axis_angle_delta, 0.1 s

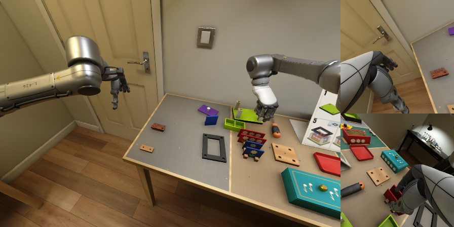R 643 -387 138, 3 -11 -99, -98 -19 -1, 17, tips 15 28 134, 16 74 136, 7 47 80, -11 44 71. L 604 241 238, 0 0 -100, -100 0 0, 104, tips 9 10 133, 25 -112 135, 7 -113 135, -11 -113 131. Camera 141 6 566, 75 5 -66, 7 -100 0

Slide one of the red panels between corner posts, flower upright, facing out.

right position: -3.5 1.8 -0.2; rotation: 0.26 0.04 -0.96 14.9; gripper: 1.7; thumb: 0.0 0.0 0.0; index: 0.0 0.0 0.0; middle: 0.0 0.0 0.0; ring: 0.0 0.0 0.0
left position: 0.0 -0.1 0.0; rotation: 0.93 -0.37 0.01 0.1
